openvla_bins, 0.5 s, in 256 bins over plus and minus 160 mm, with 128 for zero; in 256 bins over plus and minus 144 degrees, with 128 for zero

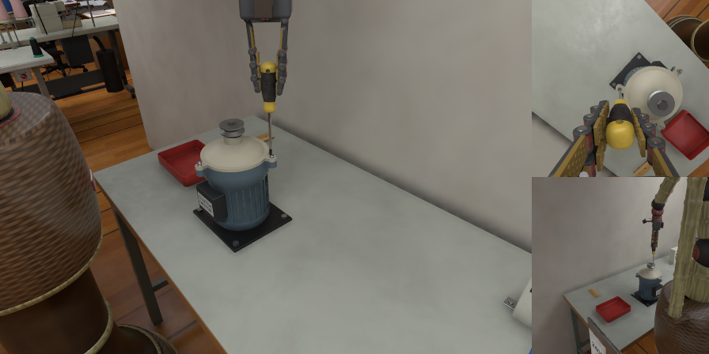R 6 -192 748, 4 83 56, -99 -4 12, 31. Base. Camera 623, -5 -83 -55

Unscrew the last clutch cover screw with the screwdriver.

125 130 126 126 83 98 0 128 128 128
